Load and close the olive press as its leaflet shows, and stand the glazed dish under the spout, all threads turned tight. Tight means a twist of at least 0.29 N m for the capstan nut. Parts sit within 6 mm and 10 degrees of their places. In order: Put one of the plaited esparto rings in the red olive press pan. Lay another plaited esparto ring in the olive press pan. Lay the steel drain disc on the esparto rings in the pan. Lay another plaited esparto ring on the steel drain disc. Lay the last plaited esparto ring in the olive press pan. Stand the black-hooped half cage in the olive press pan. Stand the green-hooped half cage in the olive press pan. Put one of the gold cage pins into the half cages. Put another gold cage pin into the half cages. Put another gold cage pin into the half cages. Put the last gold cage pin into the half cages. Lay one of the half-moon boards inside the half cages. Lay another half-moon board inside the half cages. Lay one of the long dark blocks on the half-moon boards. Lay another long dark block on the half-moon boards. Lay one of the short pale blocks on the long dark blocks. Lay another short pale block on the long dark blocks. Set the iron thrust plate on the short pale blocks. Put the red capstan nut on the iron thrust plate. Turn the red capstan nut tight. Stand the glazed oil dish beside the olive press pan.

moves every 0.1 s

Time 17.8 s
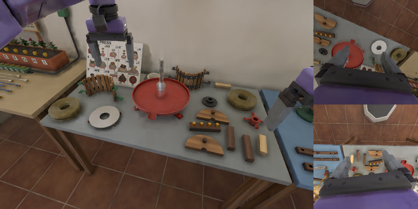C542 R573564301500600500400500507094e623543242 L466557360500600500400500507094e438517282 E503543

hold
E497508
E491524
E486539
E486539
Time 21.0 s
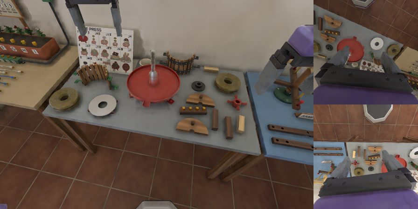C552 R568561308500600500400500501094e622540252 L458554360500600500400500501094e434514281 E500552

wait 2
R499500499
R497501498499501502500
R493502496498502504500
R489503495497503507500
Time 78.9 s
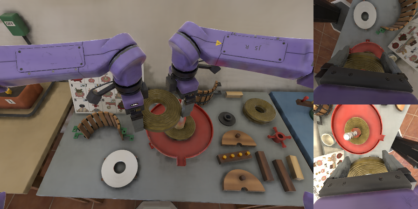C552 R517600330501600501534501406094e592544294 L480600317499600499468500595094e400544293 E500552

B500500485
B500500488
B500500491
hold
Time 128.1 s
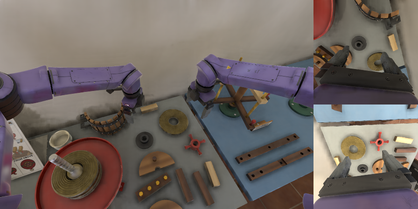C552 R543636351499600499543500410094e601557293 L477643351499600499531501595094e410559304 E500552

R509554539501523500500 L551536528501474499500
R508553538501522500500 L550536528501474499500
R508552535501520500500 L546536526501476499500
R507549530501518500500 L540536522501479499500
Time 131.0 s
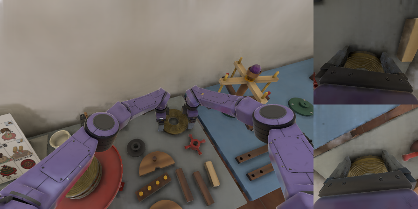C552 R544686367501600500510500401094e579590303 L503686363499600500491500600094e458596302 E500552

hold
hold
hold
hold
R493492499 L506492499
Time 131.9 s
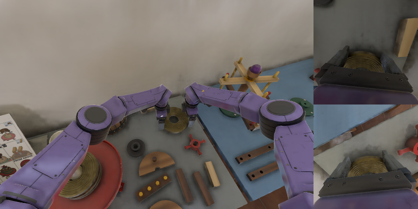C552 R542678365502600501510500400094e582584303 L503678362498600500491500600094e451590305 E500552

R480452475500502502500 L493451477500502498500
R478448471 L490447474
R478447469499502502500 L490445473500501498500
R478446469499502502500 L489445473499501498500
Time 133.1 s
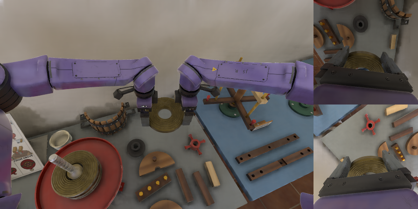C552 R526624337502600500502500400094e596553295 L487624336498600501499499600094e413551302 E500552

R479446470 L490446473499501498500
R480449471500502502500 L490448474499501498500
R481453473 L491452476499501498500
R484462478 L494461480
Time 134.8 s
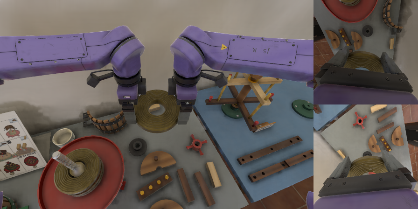C552 R518599323501600500499500400094e595542291 L479599324498600500501500600094e402539293 E500552

B496500516
B496500517
B497500518
B497500518
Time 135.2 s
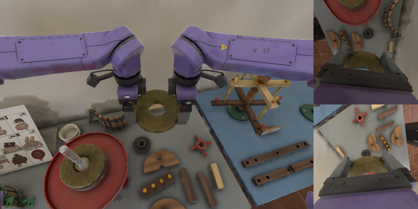C552 R518599323501600500499500400094e594542291 L479599324498600500501500600094e402539293 E500552

B496500518
B496500517
B496500516
B497500514
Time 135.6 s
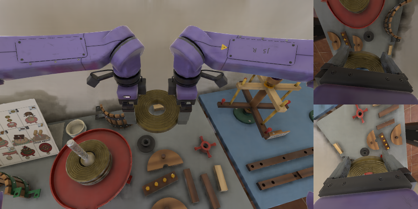C552 R518599323501600500499500400094e595542291 L479600324498600500501500600094e402539292 E500552

B497500512
B498500510
R496499500 B499500507
B499500504
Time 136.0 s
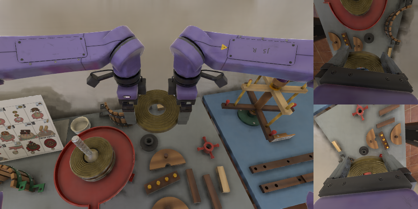C552 R518599323501600500499500400094e595542291 L479600324498600500501500600094e402539293 E500552

B499500504
B497500513
B494500530
R494498499 L503498498 B490500547
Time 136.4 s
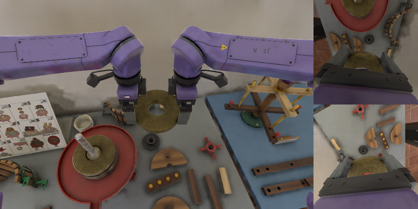C552 R518600323501600499499499400094e594542290 L479600324498600500501500600094e401539292 E500552

L501498497 B488499556
B488499554
R494498499 B491500541
R497499500 L506499499500500498500 B495500521
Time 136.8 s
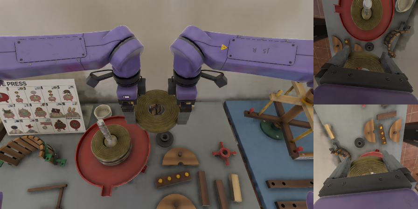C552 R518599323502600500499500400094e596542292 L479599324499600500501500600094e403539293 E500552

hold
R500500502 L509499501
hold
hold
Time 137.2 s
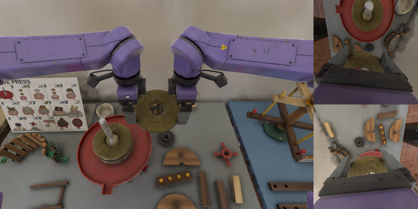C552 R518600323501600500499500400094e594542290 L479600324498600500501500600094e402539292 E500552

hold
hold
hold
hold
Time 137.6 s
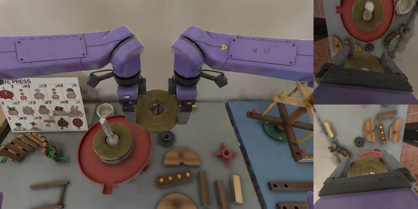C552 R518599323501600500499500400094e595542291 L479599324498600500501500600094e402539293 E500552

hold
hold
hold
hold
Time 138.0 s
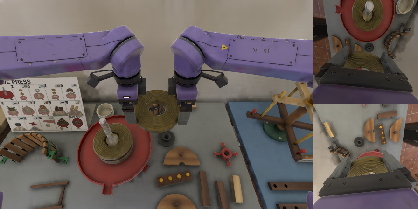C552 R518599323501600500499500400094e595542291 L479599324498600500501500600094e402539293 E500552

R487499499 L496499498
R478498499 L486499498
R464498498 L472499497
R453498497 L461499497
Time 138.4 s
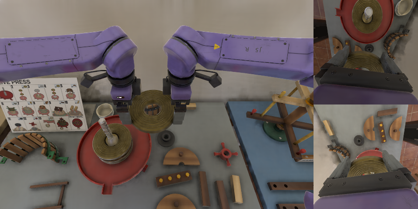C552 R513599323501600500499500400094e590541293 L474599323498600500502500600094e397540290 E500552

R444499496 L453499497
R440499496 L449499497
R439499495 L447499497
R439500495 L447499497
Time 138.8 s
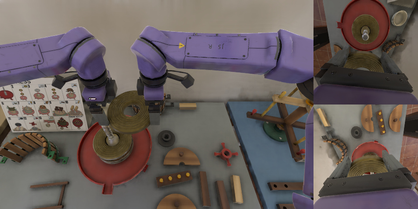C552 R495599323502600499498499400094e574541299 L456600323499600501503500600094e384543279 E500552

R439501495 L448500497500499499500
R441503495501499502500 L450502497
R448504495 L457504497
R458506496 L466506498
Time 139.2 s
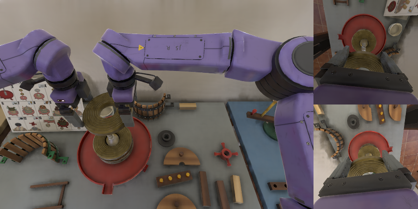C552 R476600322503600500498500400094e556542301 L437601322499600501503499600094e374549267 E500552

R472509497 L480509499
R483512497 L491511499
R492509498 L500509499
R495505499
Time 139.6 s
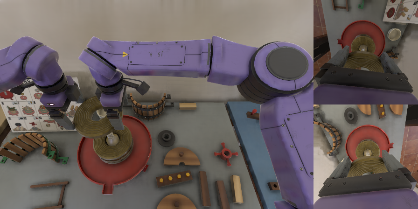C552 R469604321502600499498500400094e550544302 L430604322499600501503499600094e371553263 E500552

hold
hold
hold
hold
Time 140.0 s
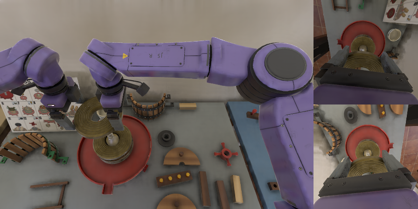C552 R469605321502600499499500400094e550545302 L430605322498600501502499600094e371553263 E500552

hold
R497509499 L505510498
R497521499 L505521498
R497535499 L505536498
R496545499 L504545499
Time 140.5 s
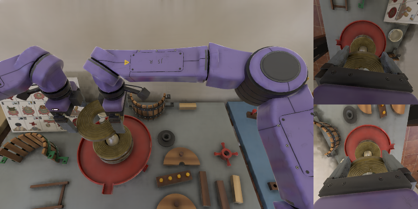C552 R469611321502600500499500400094e550548303 L430611322498600501502499600094e370555264 E500552

R496555499 L504556499
R496561499 L504561499
R497561499 L504561498
R497556499 L504556498
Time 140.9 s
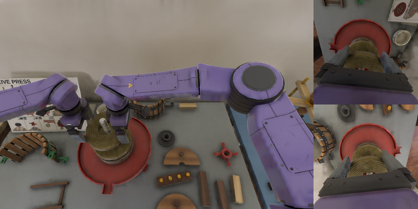C552 R469632321502600499499499400094e549559306 L430632322499600501502499600094e371560266 E500552

R497545499 L504545498
R497534499 L504534498
R497523499 L504523498
R497516499 L504516498
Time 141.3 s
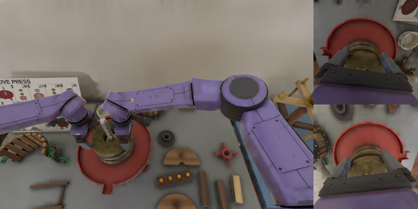C552 R469646321501600499499499400094e548567307 L431646322499600501502499600094e372563269 E500552

R496509500 L504509499
hold
hold
hold
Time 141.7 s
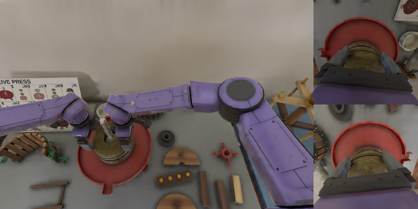C552 R469648321501600499499499400094e547568307 L430648322499600501502499600094e372564270 E500552

R503499500 L498500499
R509497500 L491498499
R513491500 L487492499
R514484500 L488484500
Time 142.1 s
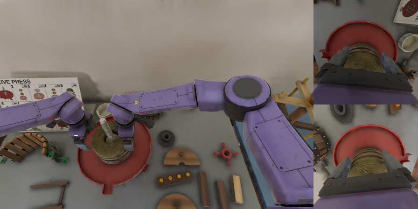C552 R472646321500600500499500400094e550567307 L427647322500600501502499600094e370564268 E500552

R518478499500498500500 L493478507
R525474499500494500500 L497476517
R539474498500487500500 L503479534
R551475498500482500500 L508483548500500500460
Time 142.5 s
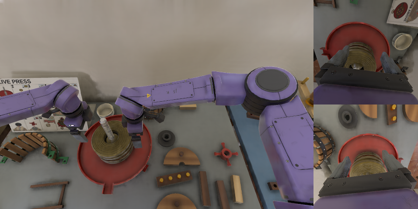C552 R482638321500600501509501400094e560561307 L427639330500600500502500600094e371562269 E500552

R560477498499478500500 L512486559500500500460
R562477497499477499500 L515486563500500500460
R563477497499476499500 L519487562500500500485
R562477496500476499500 L524489558
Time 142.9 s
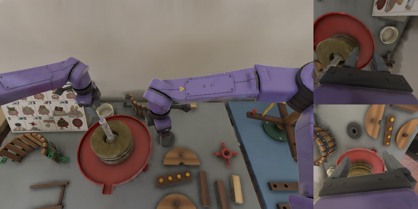C552 R503629319499600501536501407094e580554302 L432634351500600499502501600043e383557284 E500552

R563477496500476499500 L533493553
R563477496499477499500 L542497548
R563477497499477499500 L551501540
R563477497499477499500 L555504531
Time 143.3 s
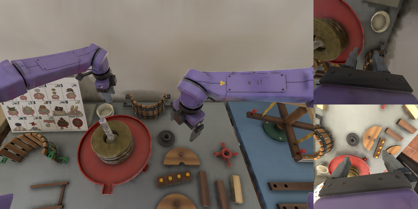C552 R525621318499600501561501421094e600549290 L447633367500600499502501600043e400557298 E500552

R563477496500476499500 L560508520
R562477496500476499500 L562511511
R562477496499476499500 L565514504
R563476497499476499500 L564516501
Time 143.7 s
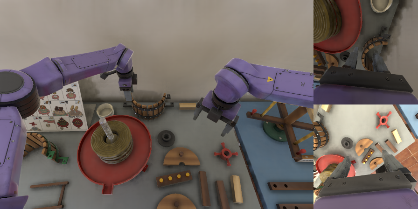C552 R547613317499600501581501442094e616549273 L469637371500600499502501600043e418561307 E500552

R563477497499477499500 L558519500
R563477497500477499500 L548521500
R560478496500478498500 L531523500
R556479497500479498500 L516523500501499500500
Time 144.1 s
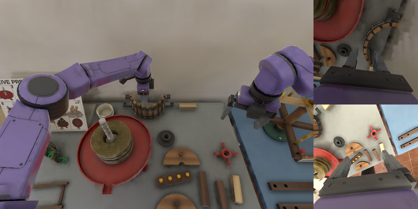C552 R569605315499600501594501466094e626554256 L485644371500600500502500600043e432567309 E500552

R545483497499482498500 L505517500
R534487498499487499500
R519493499499492499500
R509497500
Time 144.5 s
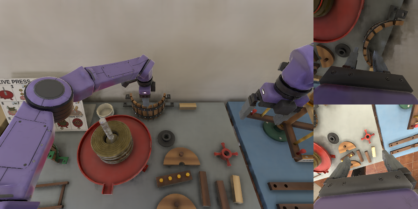C552 R580601314499600501598501481094e629560248 L486648371500600500501500600043e434569309 E500552

hold
hold
hold
hold
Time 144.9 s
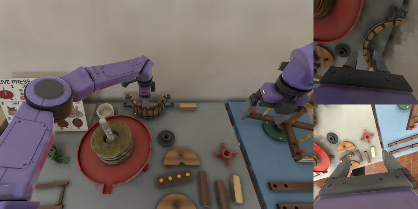C552 R580601314500600501598500482094e630560248 L486648371500600500501500600043e434569309 E500552

L500511500
L501522499
L501532499
L501533500
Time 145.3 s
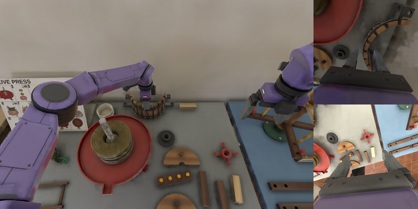C552 R580601314500600500598500481094e629560248 L486655371500600500501500600043e435573310 E500552

L500529500
L500522500
L500512500
hold
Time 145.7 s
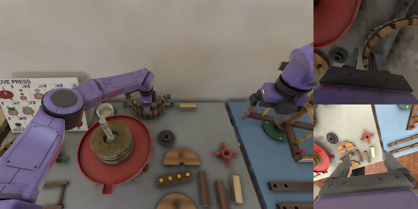C552 R580601314500600500598500481094e629560248 L486662371500600500501500600043e437578309 E500552

hold
L499500500500501500460
L499500500500501500460
L500500500500500500464
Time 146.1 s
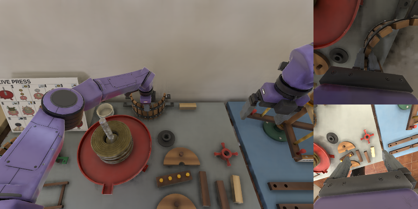C552 R580601314500600500598500481094e629560248 L486662371500600500502500600014e437578309 E500552

hold
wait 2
L500491500500500500500
L500481499500501500500
L501467494500506500500
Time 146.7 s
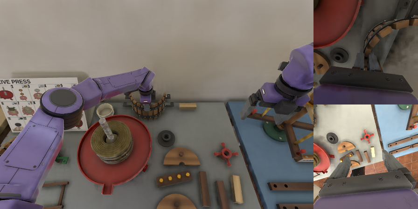C552 R580601314500600500598500481094e629560247 L486661370500600499502501600015e436577309 E500552

L502458488501512500500
L503447479501520500500
R500499498 L504441473501525500500
L504436470501528499500
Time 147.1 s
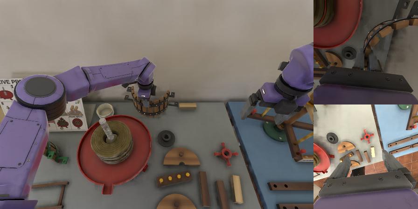C552 R580601314500600500598500481094e630560247 L487644365500600500523500597015e429565309 E500552

L504436469500529500500
L504436469500530500500
L505436468500530500500
L505436468501530499500
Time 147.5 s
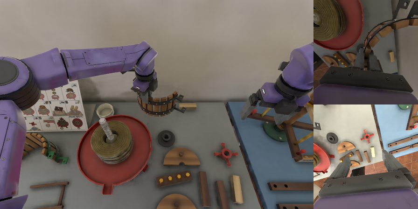C552 R580601314500600500598500481094e629560247 L488623354500600500556500583015e422551305 E500552

L505435468501530499500
L505435468501530500500
L505436468500529500500
L505436469500529500500
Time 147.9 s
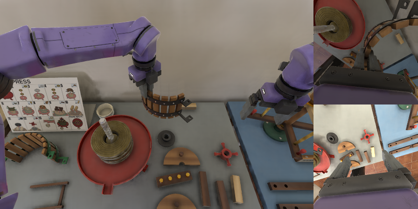C552 R580601314500600500598500481094e630560247 L489601343500600500582500557015e418539299 E500552

L504437469500530499500
L501439473501530499500
L497443476501530499500
L491450485501529499500
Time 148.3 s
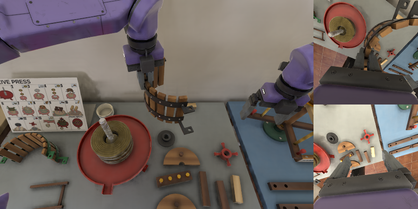C552 R580601314500600500598500481094e629560248 L490580333500600500597500523015e416529292 E500552

L485456492500529499500
L477464502500529500500
L470471509500530500500
L462479519501530499500
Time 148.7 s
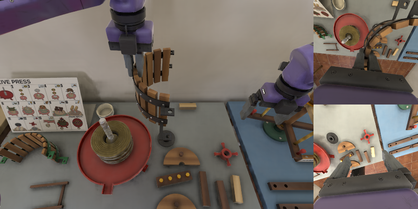C552 R580601314500600500598500481094e629560248 L483567332499600500599501487015e413524287 E500552

L456485526501529499500
L451493532500529499500
L450501534500529499500
L454510532500529499500
